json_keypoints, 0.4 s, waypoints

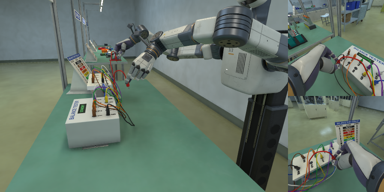R 671 -412 280, 44 34 -83, 67 -75 5, 1, tips 15 35 124, 16 57 125, 7 45 63, -10 43 57, -22 41 51. L 669 29 236, 51 -16 -85, -42 -90 -8, 1, tips 15 -35 124, 16 -57 126, 7 -45 63, -10 -43 57, -22 -42 51. Camera 780 760 421, -22 -92 -33, -97 24 0
{"right": {"points": [617.9, -452.8, 379.4, 663.5, -404.2, 279.1, 677.5, -419.8, 280.0], "thumb": [15.2, 35.0, 123.8], "index": [15.9, 57.0, 125.4], "middle": [6.8, 44.9, 63.3], "ring": [-10.2, 42.7, 56.7], "little": [-22.1, 41.3, 51.5]}, "left": {"points": [607.8, 48.5, 337.4, 664.2, 19.2, 235.0, 673.1, 38.4, 236.7], "thumb": [15.3, -35.1, 124.1], "index": [16.2, -57.2, 125.5], "middle": [6.6, -45.4, 63.1], "ring": [-9.7, -42.6, 56.5], "little": [-22.1, -41.6, 51.2]}}

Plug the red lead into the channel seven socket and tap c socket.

{"right": {"points": [678.2, -386.9, 366.8, 740.7, -325.2, 284.4, 752.2, -341.5, 283.3], "thumb": [16.1, 45.1, 120.8], "index": [17.1, 46.7, 122.3], "middle": [6.7, 44.8, 63.6], "ring": [-10.3, 43.3, 56.0], "little": [-22.0, 42.1, 50.8]}, "left": {"points": [669.0, 62.0, 318.4, 747.5, 23.5, 235.6, 752.8, 42.8, 234.1], "thumb": [17.3, -50.1, 118.1], "index": [18.2, -42.2, 119.5], "middle": [6.6, -45.4, 62.6], "ring": [-10.7, -43.6, 55.4], "little": [-21.9, -41.5, 50.9]}}
